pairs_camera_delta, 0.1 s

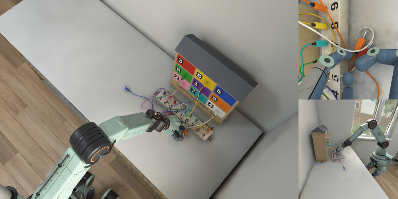R 175 136 1307, 69 18 70, -71 36 60, 9, tips 0 0 146, 17 10 108, -16 9 108. Base. Camera 1284, 1 -38 -92

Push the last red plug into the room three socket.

position x=+0 y=+3 z=+6 rotation rx=+0.1 ry=+0.1 rz=+0.0 grip=+1 thumb thumb_x=+0 thumb_y=-1 thumb_z=+1 index index_x=+0 index_y=+0 index_z=+0 middle middle_x=+0 middle_y=+0 middle_z=+0 | base forward=+0 left=+0 turn_left=+0.0
